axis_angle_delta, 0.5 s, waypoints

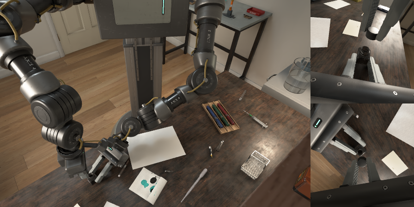R 597 -223 83, 0 0 -100, 97 23 0, 21. L 582 -201 16, 62 -63 -47, -71 -70 0, 28. Base. Camera 932 -19 707, -70 6 -71, 8 100 0

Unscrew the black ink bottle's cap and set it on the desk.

right position: 1.9 -5.1 -4.9; rotation: 0.01 0.02 -1.00 10.7; gripper: 0.0
left position: 0.1 0.0 0.0; rotation: 0.47 0.03 0.88 0.1; gripper: 4.4
base: 0.0 0.0 0.0
